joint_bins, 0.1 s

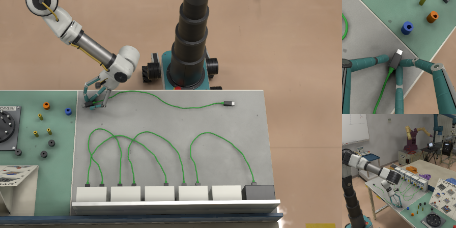R joints 57 67 -104 115 -148 85 55, 315 -455 13, 13 -56 -82, -98 -21 -1, 18, tips 0 -31 200, 8 4 200, -5 4 199. Torso joints 495. Base. Camera 1171 -298 1753, -40 8 -91, 11 99 4

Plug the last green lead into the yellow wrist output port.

128 128 128 128 128 128 128 21 128 132 128 124 126 128 136 124 126 128 128 128 128
